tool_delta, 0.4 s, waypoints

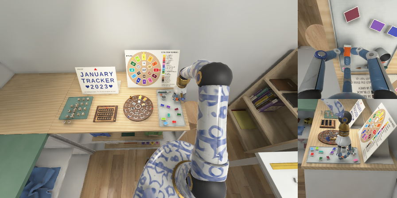R 219 707 496, 0 100 0, -85 0 52, 18, tips 0 -18 146, 15 9 146, -13 8 145. Base. Camera 745, 0 82 57, 100 0 0

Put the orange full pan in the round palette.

R547557477501500548485t500505498i494495497m505497498 B500500500
